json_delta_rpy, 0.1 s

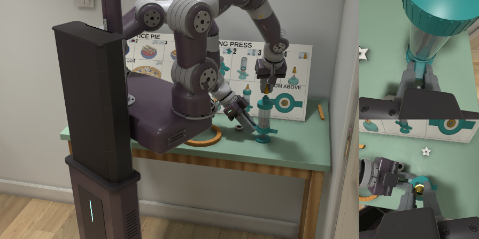R 455 -164 1008, 28 30 -91, 74 -68 0, 17. L 437 -125 841, 26 -62 -74, -92 -38 0, 17. Base. Camera -810 -999 1679, 62 63 -47, 70 -71 -2

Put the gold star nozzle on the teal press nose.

{"right": {"position": {"x": 0.0, "y": -0.2, "z": -3.2}, "grip": 0.14}, "left": {"grip": 0.00}}
